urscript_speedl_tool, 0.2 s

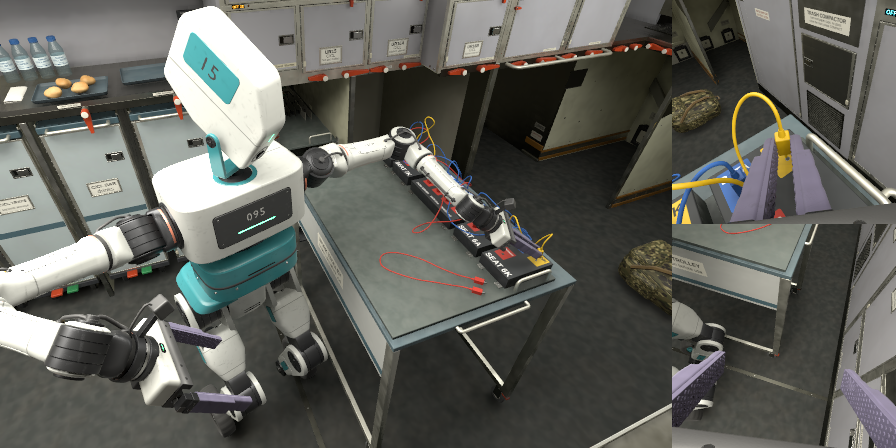R -184 662 384, 53 78 34, 54 0 -84, 128. L 601 837 880, 84 53 -11, -13 0 -99, 15. Base. Camera 1728, 1 64 77, 100 -1 0

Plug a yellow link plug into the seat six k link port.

speedl(in_tool([0.000, 0.000, 0.000, 0.00, 0.00, 0.00]), a=5) # right
rq_move(0) # right
speedl(in_tool([-0.026, 0.000, 0.016, 0.00, -0.02, 0.00]), a=5) # left
rq_move(255) # left
set_base([0.000, 0.000, 0.00])
